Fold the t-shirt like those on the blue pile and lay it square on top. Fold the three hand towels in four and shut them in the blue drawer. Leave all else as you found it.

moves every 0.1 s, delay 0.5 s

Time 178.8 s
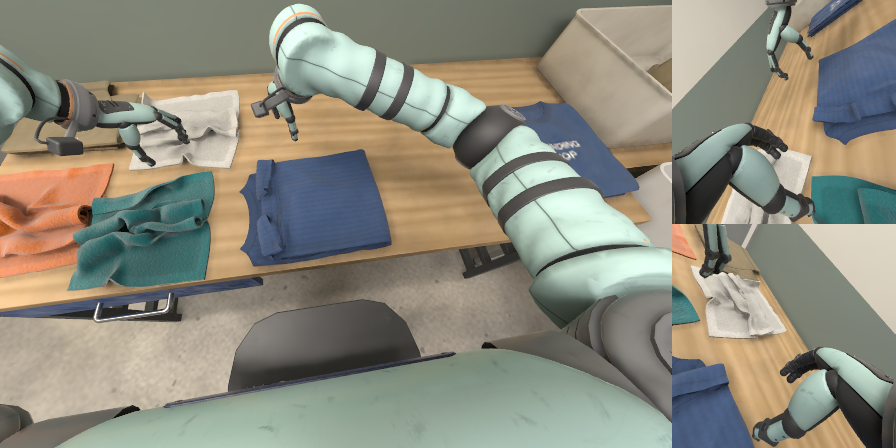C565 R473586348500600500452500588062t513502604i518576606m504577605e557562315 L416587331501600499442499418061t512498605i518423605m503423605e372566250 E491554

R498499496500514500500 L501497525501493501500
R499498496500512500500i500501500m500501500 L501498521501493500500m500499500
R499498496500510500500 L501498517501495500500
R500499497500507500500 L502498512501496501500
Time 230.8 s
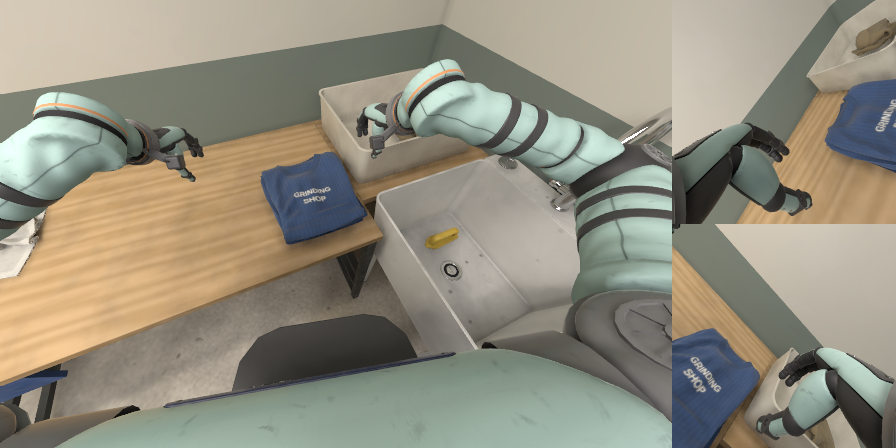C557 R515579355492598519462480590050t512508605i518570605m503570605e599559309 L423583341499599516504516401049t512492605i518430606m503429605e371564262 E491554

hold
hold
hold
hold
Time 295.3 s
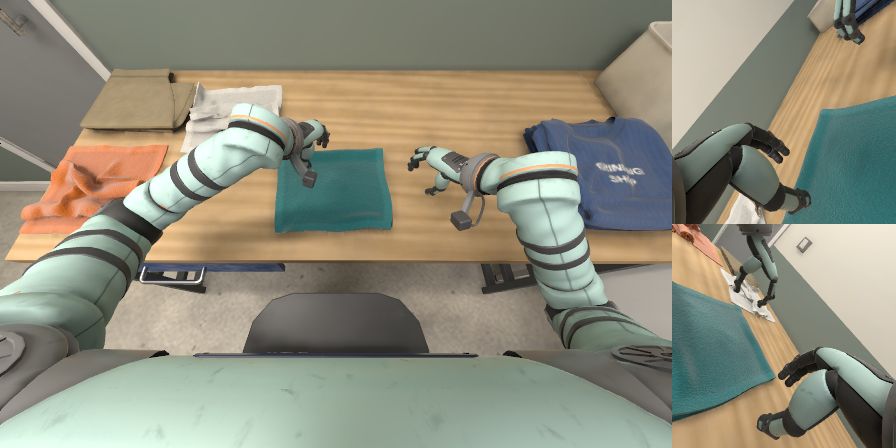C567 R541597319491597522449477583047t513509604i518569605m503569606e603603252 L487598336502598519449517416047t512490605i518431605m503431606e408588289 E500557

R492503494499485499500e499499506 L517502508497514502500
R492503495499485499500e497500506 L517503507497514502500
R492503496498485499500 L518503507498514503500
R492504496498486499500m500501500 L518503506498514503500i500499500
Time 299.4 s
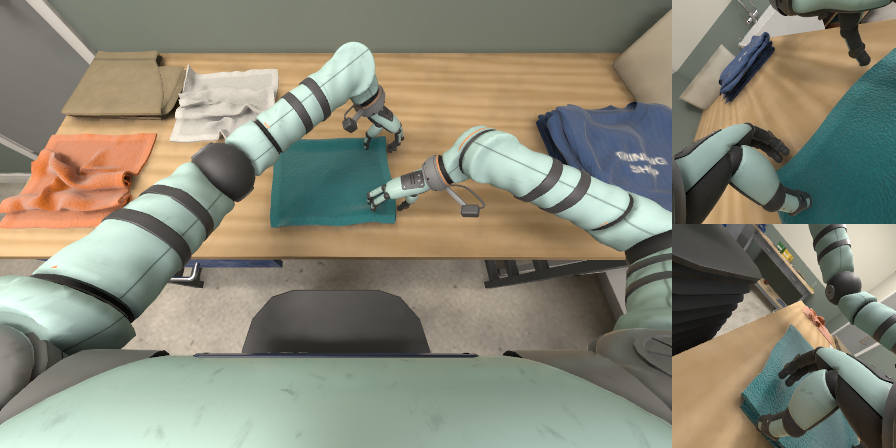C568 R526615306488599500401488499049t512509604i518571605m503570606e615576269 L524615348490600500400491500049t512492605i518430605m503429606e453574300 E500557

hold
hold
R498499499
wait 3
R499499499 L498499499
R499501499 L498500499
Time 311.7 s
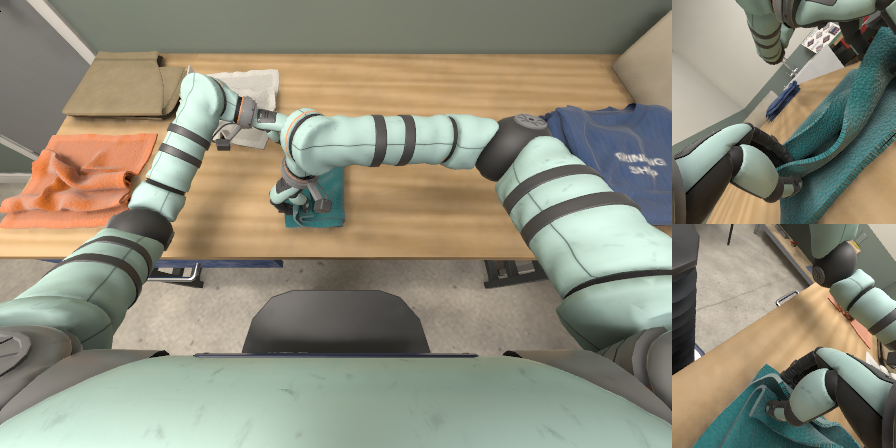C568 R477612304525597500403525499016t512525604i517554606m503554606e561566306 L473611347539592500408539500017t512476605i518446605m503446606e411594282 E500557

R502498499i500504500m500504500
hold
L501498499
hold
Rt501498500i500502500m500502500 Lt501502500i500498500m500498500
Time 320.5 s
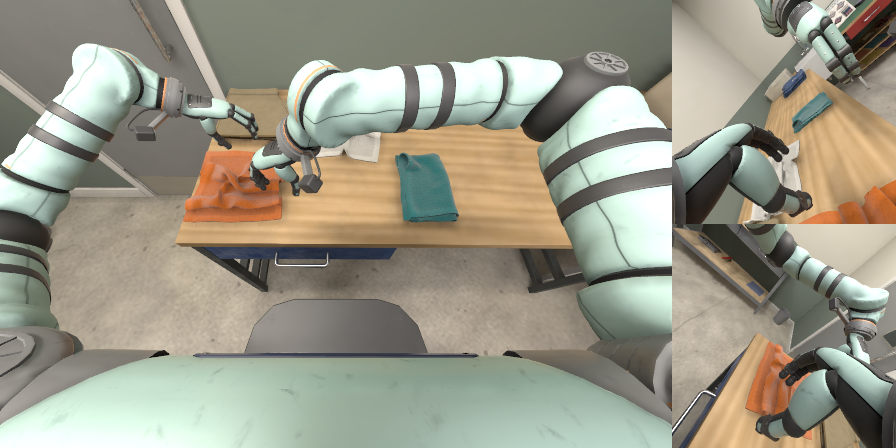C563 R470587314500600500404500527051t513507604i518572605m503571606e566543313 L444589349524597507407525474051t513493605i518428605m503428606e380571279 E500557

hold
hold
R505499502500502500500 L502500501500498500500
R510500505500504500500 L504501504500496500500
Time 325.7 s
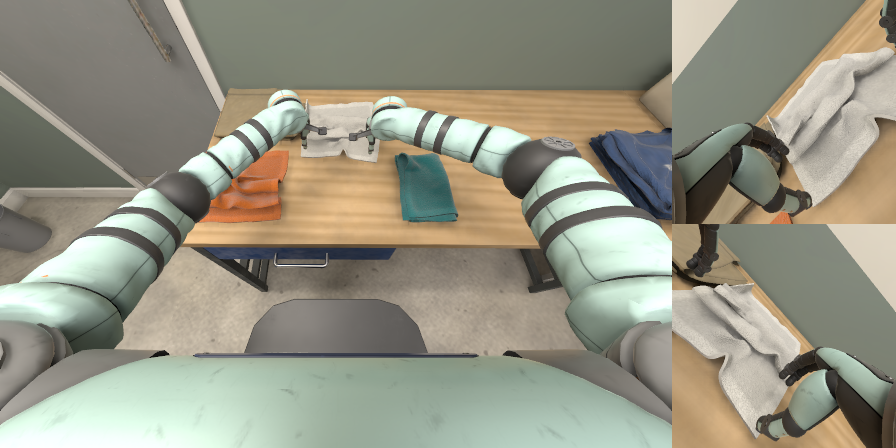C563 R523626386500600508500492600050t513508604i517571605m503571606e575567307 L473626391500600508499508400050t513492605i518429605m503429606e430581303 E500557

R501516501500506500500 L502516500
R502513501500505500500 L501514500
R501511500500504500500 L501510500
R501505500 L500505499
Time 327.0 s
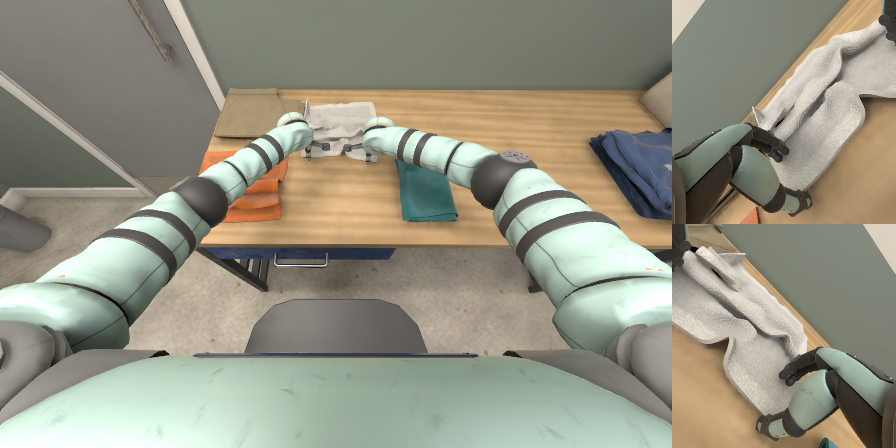C563 R524640389501600508516492598050t513508604i517571605m503571606e565573307 L474640393500600508500508400050t513492605i518429605m503429606e437583302 E500557

Rt500499500 L499501499
Lt500501500
hold
Rt500501501i500498500m500497500 L499501498t500498500i500503500m500502500
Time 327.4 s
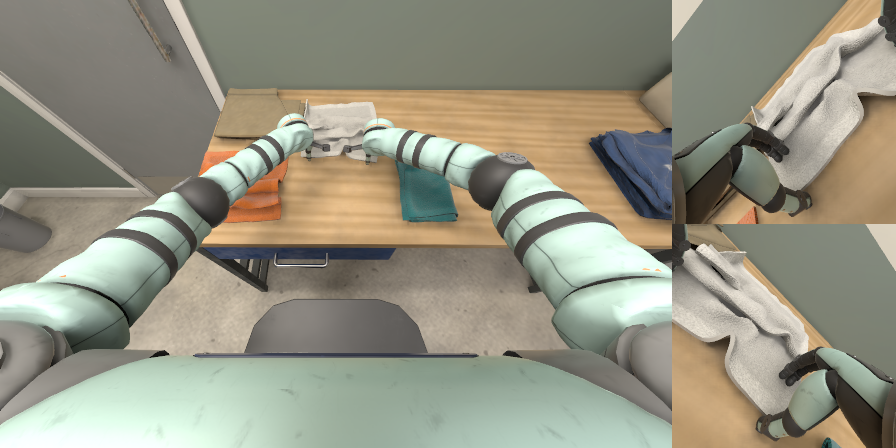C563 R524641389501600508516492598050t513508604i517571605m503571606e565574307 L475641393500600508500508400050t513492604i518429605m503429606e438583303 E500557

Rt500508500i500495500 L499501497t501491500i500505500m500503499
R500501497t501518498i500489499m500494499 L499501497t501480498i499512499m500507499
R500501496t502531493i500481497m500490498 L499501497t503468492i499520496m500512497
R500501497t504541484i500474492m501484496 L500501497t504459484i499526492m501516496
R499500497t503531486i499478493m501485496 L500499497t503470487i500522493m501515497
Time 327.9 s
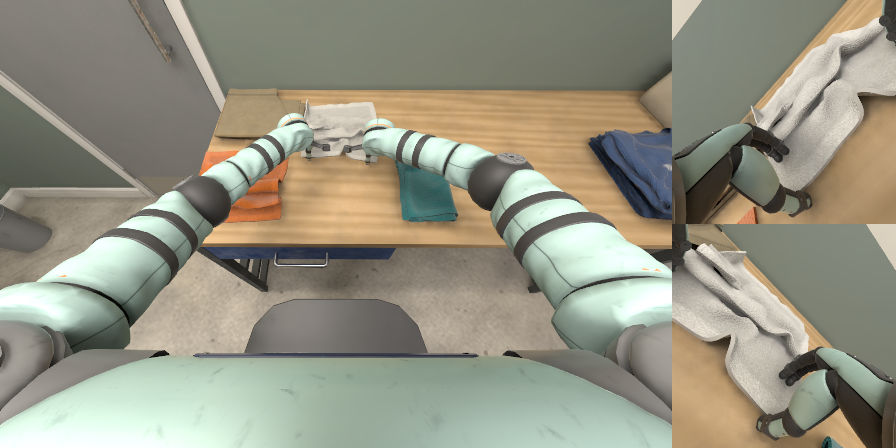C563 R524641389501600508516492598050t513509604i517571605m503571606e564574307 L475641393500600508500508400050t512492604i518429605m503429606e439583303 E500557

R499499496t501514494i499487496m500489498 L500498496t501486494i500513496
R499498496t501502501i499492498m500496500 L499498495t500495498i500508498m500503500
R500498496t501499502i500494499m500498501 L500498495t499508504i500501501m499498502
R500499496t501495503i500496499m500500501 L500499496t498517506i500495502m499495503
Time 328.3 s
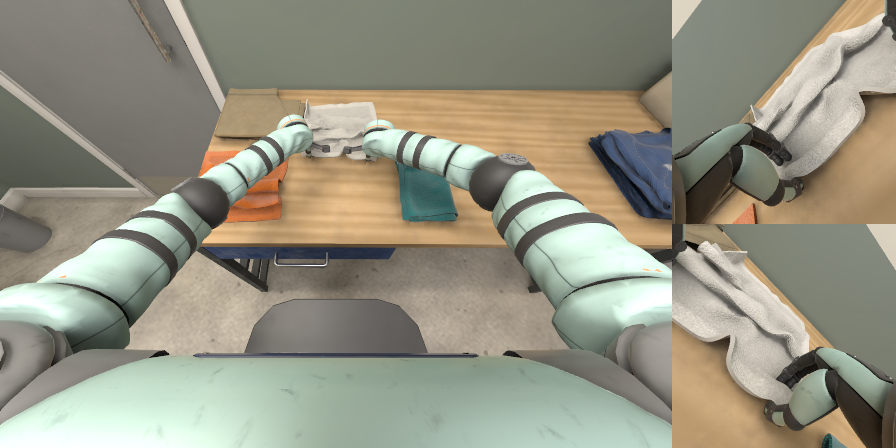C563 R524642388501600508516492598019t514529602i518557604m503563604e565574307 L474642392500600508500508400016t514470601i517444604m503438604e438584303 E500557

R500499496t500489505i500500501m500500502 L500499497i500497502m500497503
Rt499486505i501503502m500501502 L499499497t498513503
R500499497t499491503m500500501 L499499496t499502501i500501501m500501501
R499500496t500500501i501500500 Lt500493499i500503499m500502499
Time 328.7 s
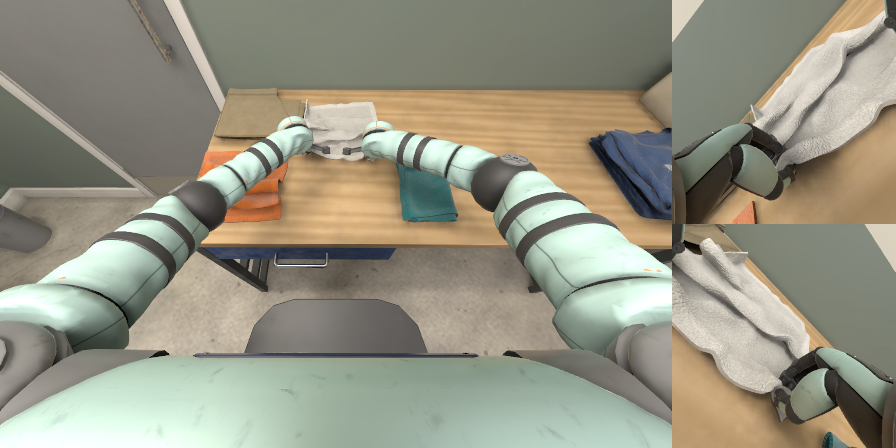C563 R524642387501600508516492598002t513539599i517553604m504554603e566574307 L474642391500600509500509400002t515462599i517447604m504447603e436585302 E500557

R499500496t501514495i500491497m500495498 L500500497t502481495i500511497m500506498
R499500496t503526488i499482493m500490496 L500500496t504469487i499519492m500510496
R500500497t505532480i499478489m500487494 L500499496t505465480i499523489m500512495
R500499497t504528482i499480490 L500498496i499521489m500511495
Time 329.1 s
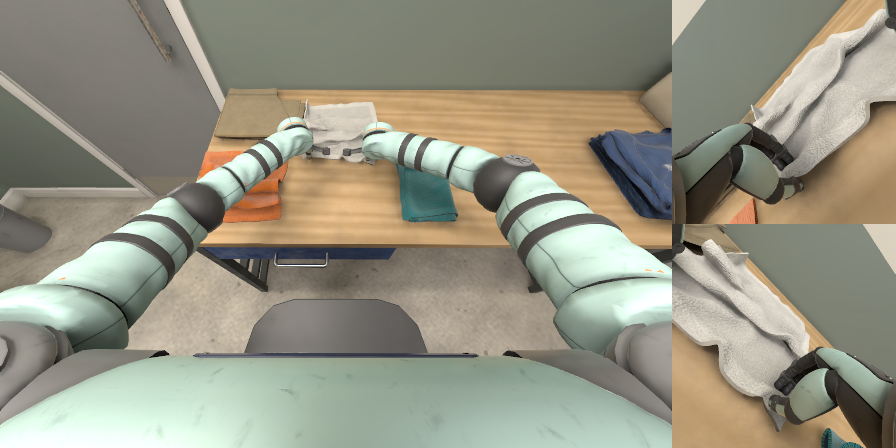C563 R524641386501600508516492598011t513530603i517554605m504555605e567575307 L474641390500600509500509400020t513477604i518444606m504444606e435585301 E500557

R500499496t505528482i499479490 L499498496i500522489
R500499496m501491496 L500499496t504471481
R500499496i500478489 L500499497t504471481m501508496
Rt505528482i499477489m501490496 Lt505470481i499524488m501509496
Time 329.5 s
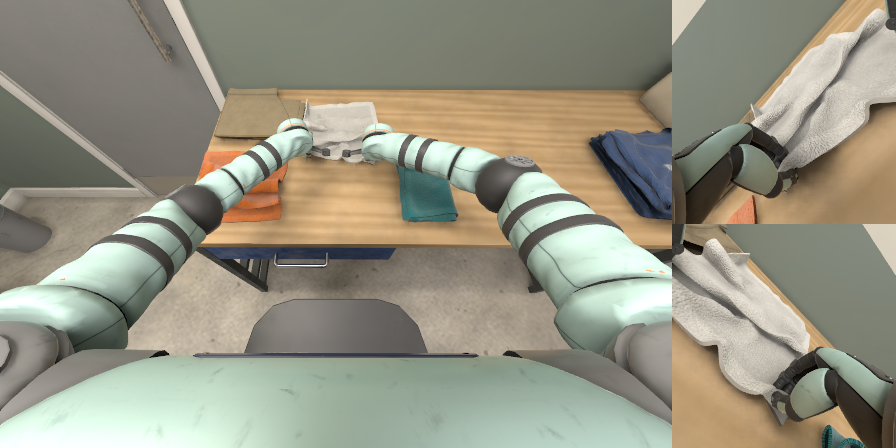C563 R524641385501600508516492598001t513537602i518550604m504551604e568575306 L474642389500600509500509400002t513465602i517450604m504450604e434586301 E500557

hold
hold
Rt505529481m500489495 L500499498m501510496
Li498525488
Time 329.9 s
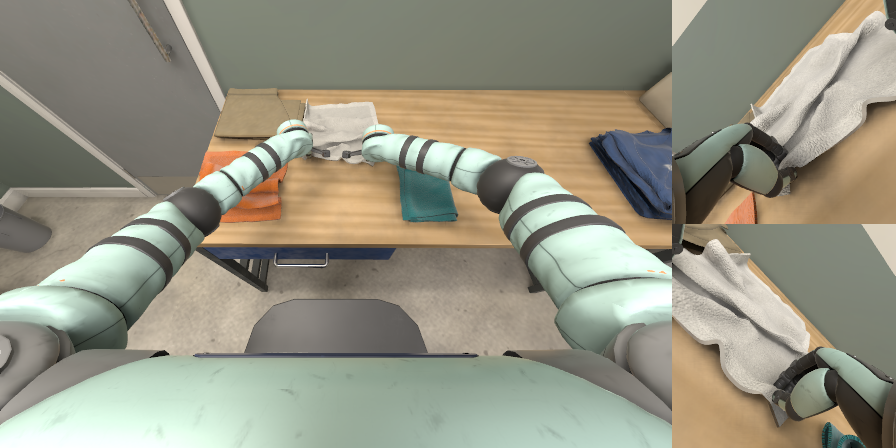C563 R524641384501600508516492598000t513538601i518551604m504550603e569575306 L475641388500600509500509400000t513464602i517450604m503452603e433587300 E500557

hold
Ri498476488 Lt504469480
Li498525487m500510495
hold
R500494498 L499494497t504468479
R501488497 L499487496
R503480496501499500500 L500480494i498526487
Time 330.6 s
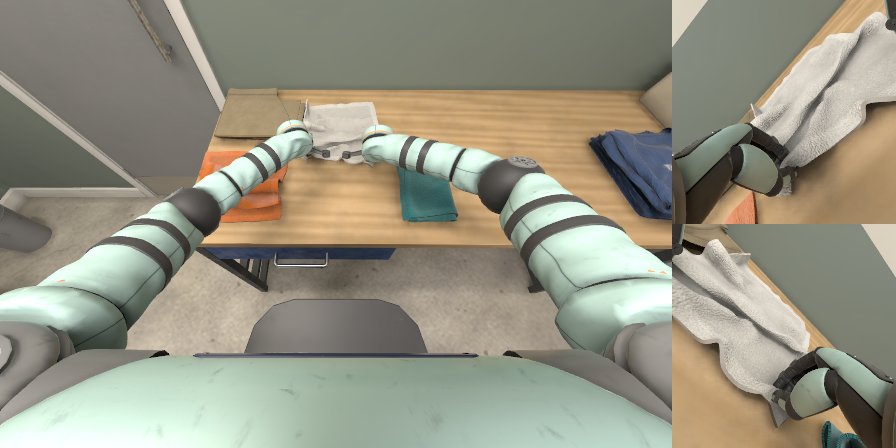C563 R524641384501600508516492598000t514538602i518550604m504549604e569575306 L474641388500600509500509400000t514464602i518450605m504453604e432587300 E500557

R504473495501498500500t505530481 L501474492e489495501
R504469494500497500500 L500470491
R504468493500497500500m500489495 L499468490t504467479i498526486
R503468493500497500500e514482501 L499468490m502510495
R503469493500497500500t505530480 L500468490
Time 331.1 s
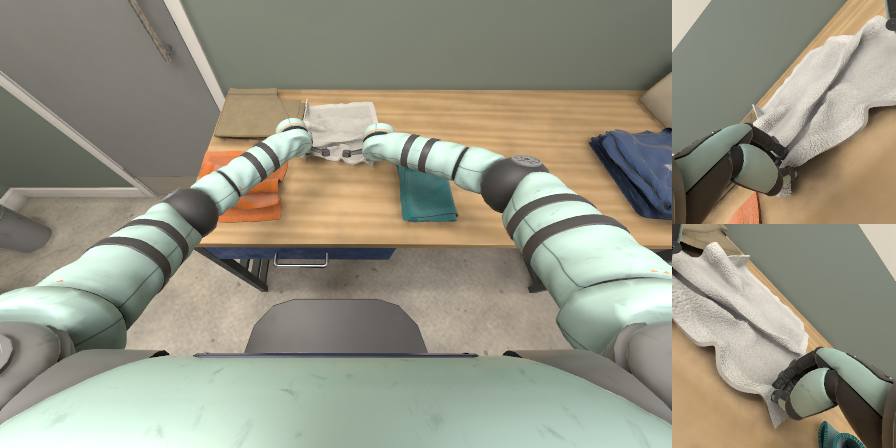C563 R524639383501600508516492598000t514538602i519550604m504549604e570574306 L474639387500600508500508400000t514464602i518450605m503454603e431587299 E500557

R503469492500498500500i497475487m500488494 L499468490
R502468491500498500500 L499469490501500500500t504467478
R502468491500497499500 L499469490
R502469491500497500500 L499469490
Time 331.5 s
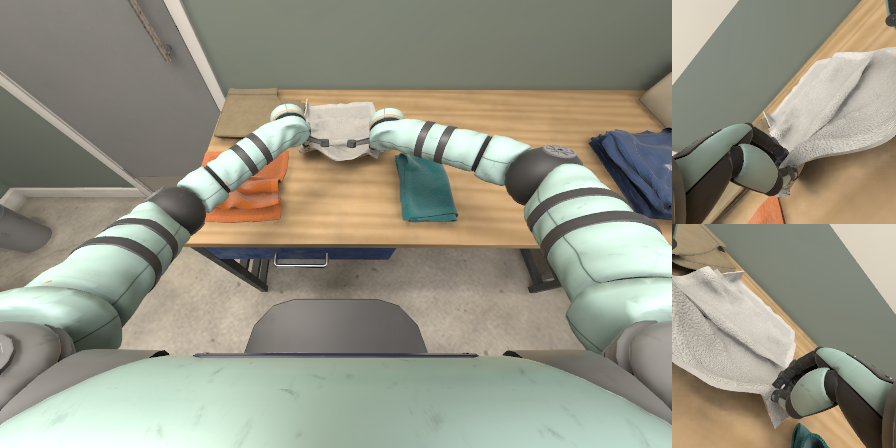C563 R526627381501600509512491599000t514538602i519550605m504549604e578568306 L474627384500600509500509400000t514464603i518450605m503454603e425586299 E500557

R502469491500498500500 L500469490
R501468491500498500500 L500468489e496489505
R501470491500497500500 L499469489
R501471491e506482499 L499471490
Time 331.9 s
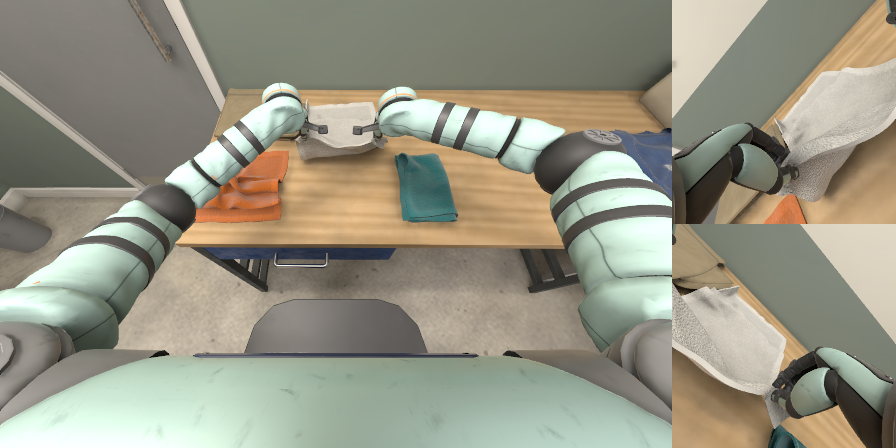C563 R527614378500600510508490599000t514538602i519550605m504549604e585561306 L474614380500600509500509400000t515464603i519450605m506454604e422584300 E500557

R501476492500498500500 L499477492
R500482494 L499482494
R500489497 L500489496
hold
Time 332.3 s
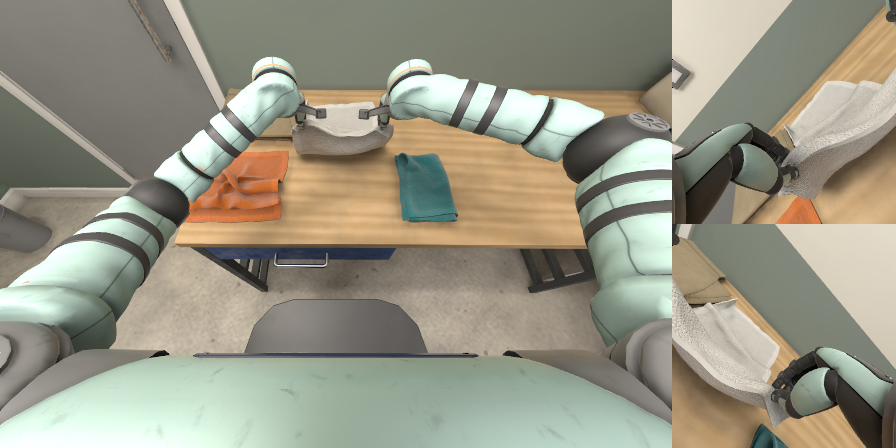C563 R528600375500600510504490599000t514538602i519550605m504549604e589554305 L474600376500600510500510400000t515464603i519450605m506454604e420581301 E500557

R500498499
hold
hold
hold
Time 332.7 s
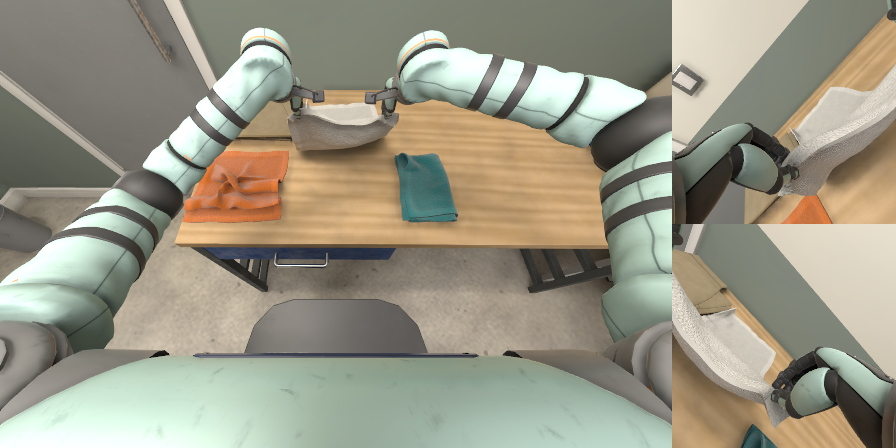C563 R528590372500599510501490599000t514538602i519550605m504549604e592548304 L473590373500600510500510400000t515464603i519450605m506454604e419578303 E500557

hold
hold
hold
hold
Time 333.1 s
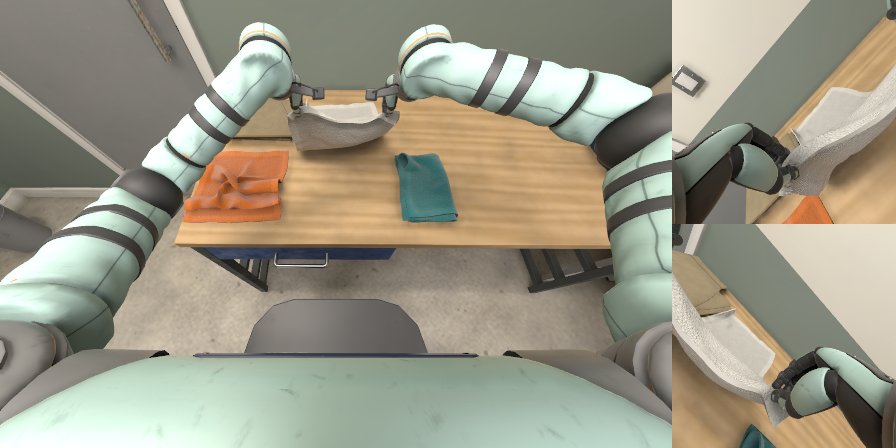C563 R528590372500599510501490599000t514538602i519550605m504549604e592547304 L473590372500600509500509400000t515464603i519450605m506454604e419578303 E500557

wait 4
R500493498500499499500 L499493497501501500500
R501487497 L498487496
R501483496500499500500 L498482495
R500479495 L499479494
R500475493 L500475493
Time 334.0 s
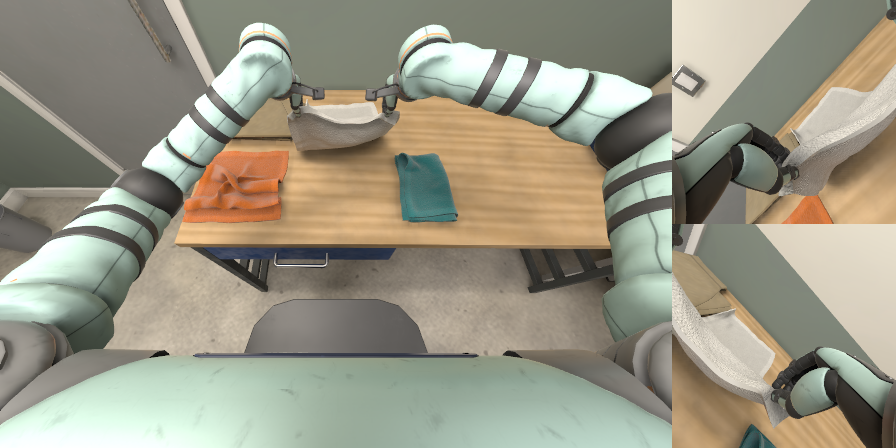C563 R528590372500599510501490599000t514538602i519550605m504549604e592547304 L473590372500600509500509400000t515464603i519450605m506454604e419578303 E500557

R500473492 L500472492
R500470491 L500470491
R500468490 L500469490
R499468489 L500468489
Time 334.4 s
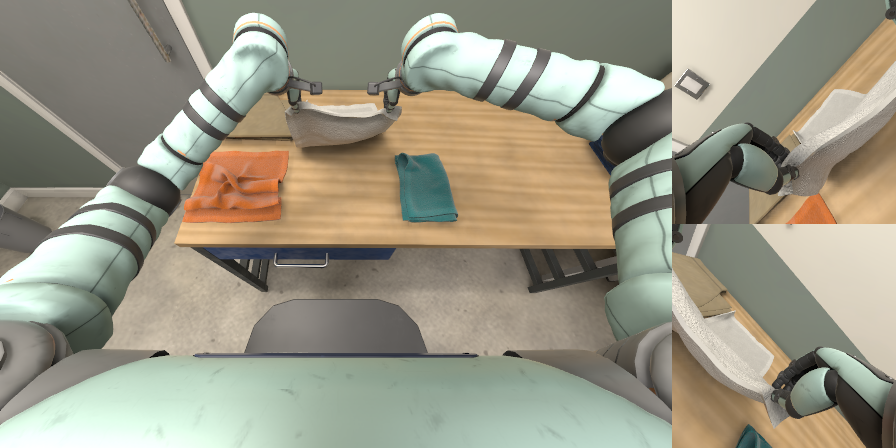C563 R529585371500599510500490599000t514538602i519550605m504549604e593545304 L473585371500599510499510401000t515464603i519450605m506454604e419576303 E500557

R499468489 L500468489
R500469488 L500469488
R500469488 L499469487
R500470488 L499470487
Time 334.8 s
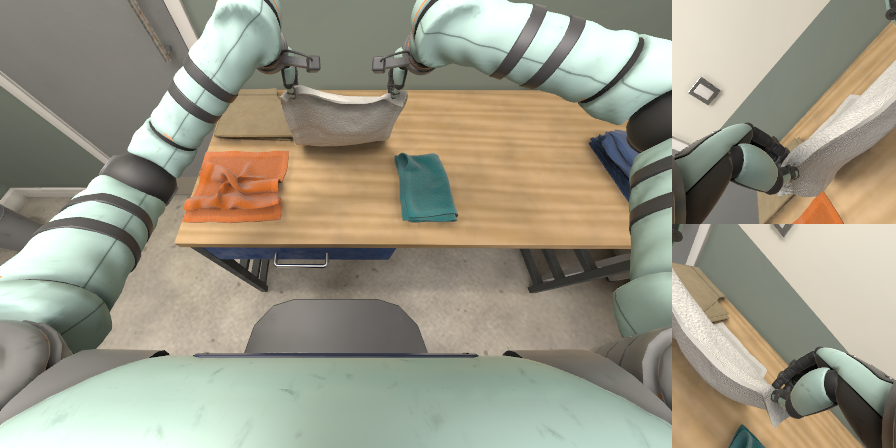C563 R529574368500599510500490599000t514538602i519550605m504549604e594539303 L473574368500599510499510401000t515464603i519450605m506454604e419571306 E500557

R499470487 L500470487e492471503
R499470486 L500469486e490464502
R499469485 L499468485e491465500
R499468485 L499468485e491463498
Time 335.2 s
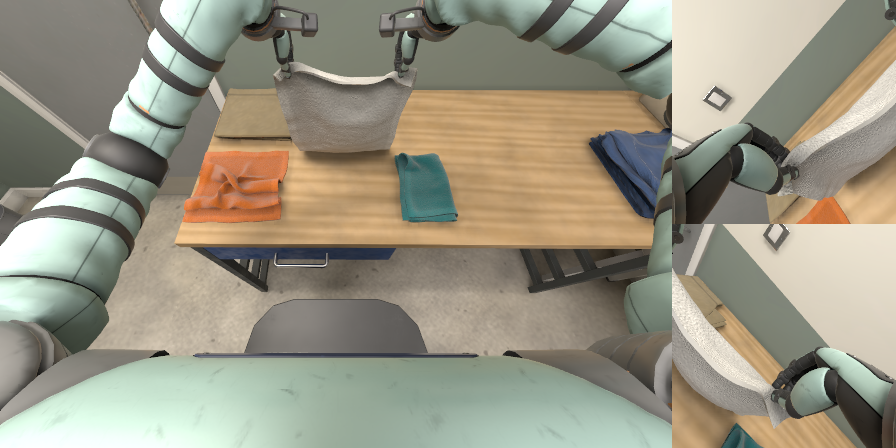C563 R529561364500599510499490599000t514538602i519550605m504549604e595531302 L473561364500599510499510401000t515464603i519450605m506454604e420563308 E500557

R500467484 L500468484e492463496
R500468483 L500468483
R500469482 L499469482
R500472481 L499472480
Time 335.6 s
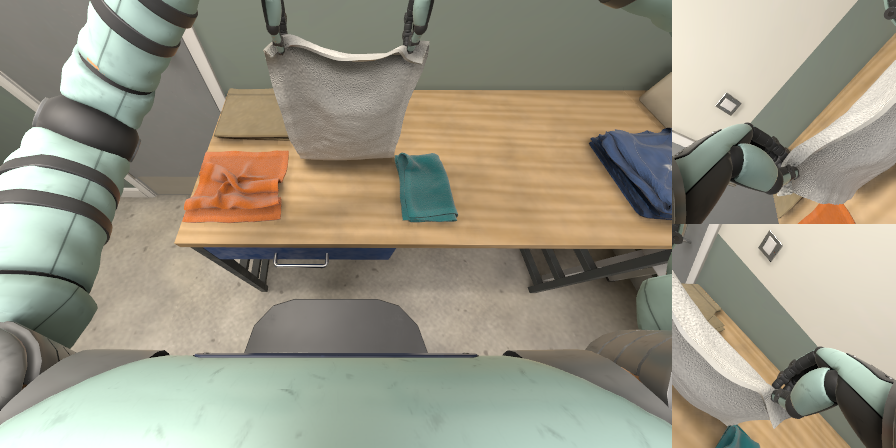C563 R529548359500599510499490599000t514538602i519550605m504549604e595523299 L473548359500599510500510401000t515464603i519450605m506454604e416550310 E500557

R499475480 L500474479
R499479478 L500478479
R500482477 L499482477
R500484475 L500485475
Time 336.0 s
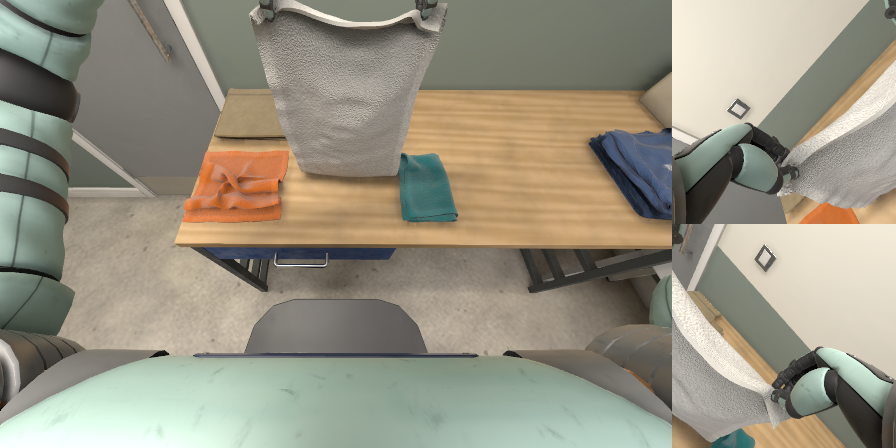C563 R529534352500599510500490599000t514538602i519550605m504549604e595514296 L473534352500599510500510401000t515464603i519450605m506454604e412533308 E500557

R500486473 L500486473
R500489472 L499488471
R500490472 L499490472
R500492474 L500492475
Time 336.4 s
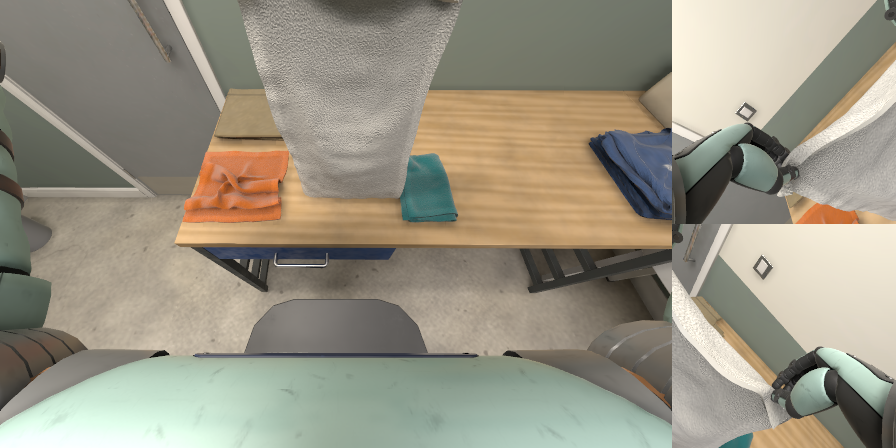C563 R528524344500599510500490599000t514538602i519550605m504549604e595507292 L473523344500599510500510401000t515464603i519450605m506454604e410520304 E500557

R500495477 L500494477
R500496482 L500496481
R500497486 L499497486
R499498492 L499498492
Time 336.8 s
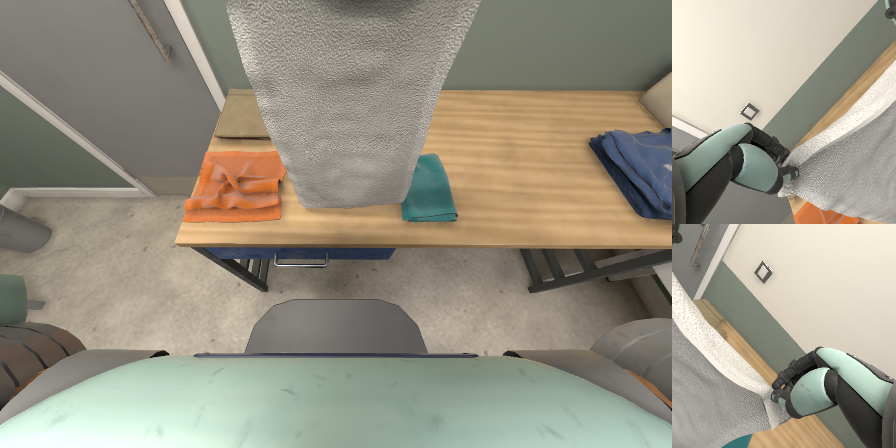C563 R529518332500599511500489599000t514538602i519550605m504549604e597501286 L473518332500599511500511401000t515464603i519450605m506454604e406510298 E500557

hold
R500499499
hold
hold
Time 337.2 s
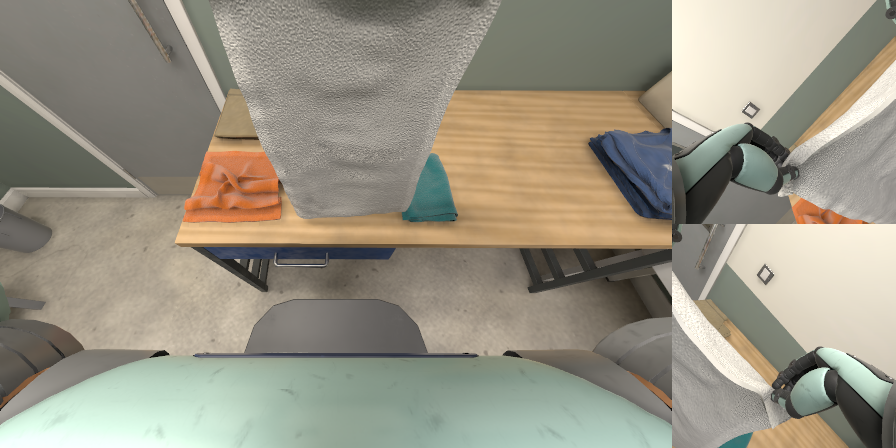C563 R529516323500599510500490599000t514538602i519550605m504549604e599497282 L473516323500599511499511401000t515464603i519450605m506454604e404504293 E500557

hold
hold
hold
hold
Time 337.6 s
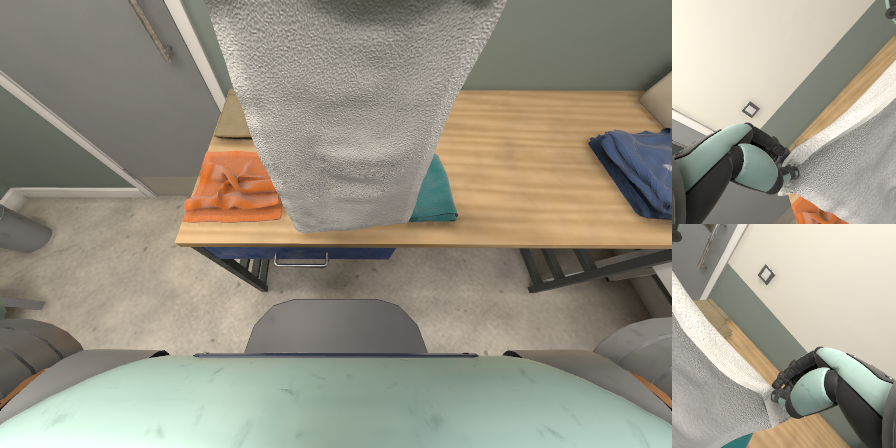C563 R529516321500599510500490599000t514538602i519550605m504549604e599497281 L473516321500599510499510401000t515464603i519450605m506454604e404503292 E500557

hold
hold
hold
hold
